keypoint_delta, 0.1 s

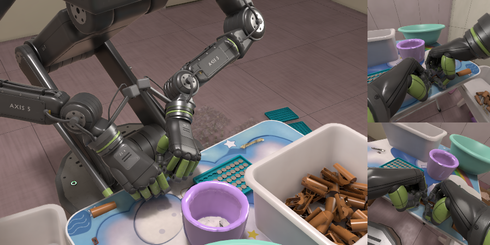R -57 615 615, 26 93 24, 69 0 -72, 5, tips 18 31 107, 18 59 108, 7 44 67, -10 41 61, -21 41 55. L -50 609 626, -43 79 -44, -49 21 85, 0, tips 21 -44 81, 17 -48 125, 6 -44 75, -10 -40 66, -22 -39 60. Camera 624, 0 59 81, 100 0 0

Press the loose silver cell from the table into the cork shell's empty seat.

R500500499497501504503501498t500501500i499503500m500499503r500500502l500500502 L502515502503503503504504503t500500500i498494502m500500500r500500500l500500501
